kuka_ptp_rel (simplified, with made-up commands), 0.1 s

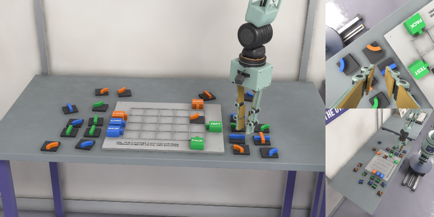R joints 42 38 129 1 12 -90, 474 -397 76, 2 -1 -100, 73 -68 2, 31. Torso joints 164. Base. Camera 645 1169 926, 7 -89 -45, -100 -8 0

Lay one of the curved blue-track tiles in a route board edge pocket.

PTP_REL {A1 0.13, A2 -0.67, A3 2.86, A4 0.46, A5 -2.24, A6 -0.88}
